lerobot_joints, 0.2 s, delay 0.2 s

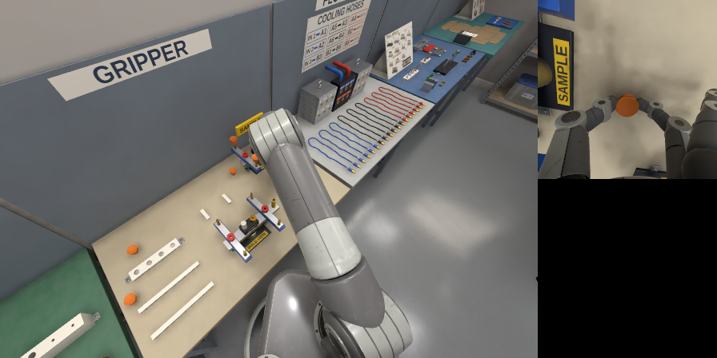R joints -39 60 -26 83 18 52 104, 646 234 880, 0 0 -100, -45 -89 0, 27, tips 0 -27 176, 30 124 158, 0 24 178, -30 123 158. Torso joints 865. Base. Camera 13 169 1725, 59 10 -80, 17 -99 0
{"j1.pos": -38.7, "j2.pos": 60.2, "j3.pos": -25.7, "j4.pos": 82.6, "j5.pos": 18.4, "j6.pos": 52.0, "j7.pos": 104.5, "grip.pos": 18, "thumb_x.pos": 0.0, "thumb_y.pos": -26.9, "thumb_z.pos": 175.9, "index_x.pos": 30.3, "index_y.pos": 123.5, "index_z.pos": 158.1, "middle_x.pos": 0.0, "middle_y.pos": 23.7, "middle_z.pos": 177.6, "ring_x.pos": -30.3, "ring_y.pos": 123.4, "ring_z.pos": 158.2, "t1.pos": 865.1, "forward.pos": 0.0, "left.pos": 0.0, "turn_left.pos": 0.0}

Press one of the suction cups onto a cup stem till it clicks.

{"j1.pos": -39.0, "j2.pos": 59.3, "j3.pos": -26.0, "j4.pos": 83.0, "j5.pos": 18.0, "j6.pos": 52.7, "j7.pos": 104.4, "grip.pos": 5, "thumb_x.pos": 0.0, "thumb_y.pos": -14.2, "thumb_z.pos": 171.5, "index_x.pos": 30.3, "index_y.pos": 109.8, "index_z.pos": 169.1, "middle_x.pos": 0.0, "middle_y.pos": 7.7, "middle_z.pos": 172.4, "ring_x.pos": -30.3, "ring_y.pos": 109.7, "ring_z.pos": 169.1, "t1.pos": 865.2, "forward.pos": 0.0, "left.pos": 0.0, "turn_left.pos": 0.0}
